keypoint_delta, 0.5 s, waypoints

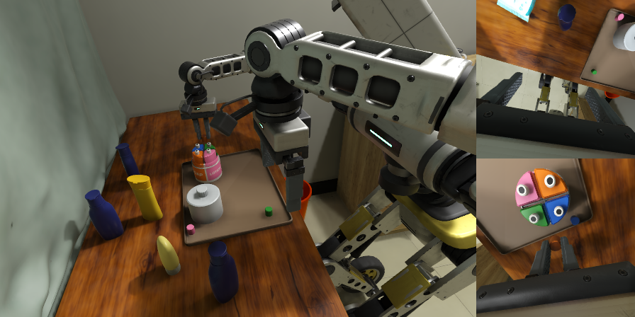R -165 465 827, 0 100 0, -100 0 0, 19. L 36 303 367, 0 100 0, -23 0 97, 110. Base. Camera 585, -6 57 82, 99 11 0

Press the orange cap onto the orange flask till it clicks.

R486460420483500481518500520 L500500500 B500500500
